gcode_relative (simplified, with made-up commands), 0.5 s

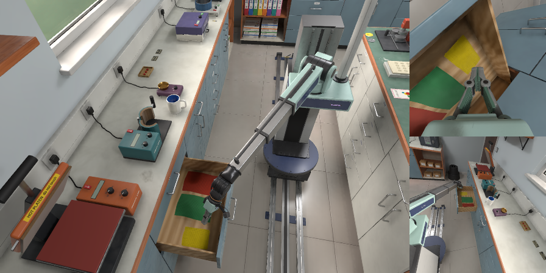R 875 -509 653, 50 -31 -81, 68 -43 59, 0. Base. Camera 1394 -319 1921, -64 -18 -75, -20 98 -6

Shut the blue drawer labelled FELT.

G91 G1 X-17.1 Y61.4 Z16.5 A-2.2 B-2.9 C-11.4 S0.0
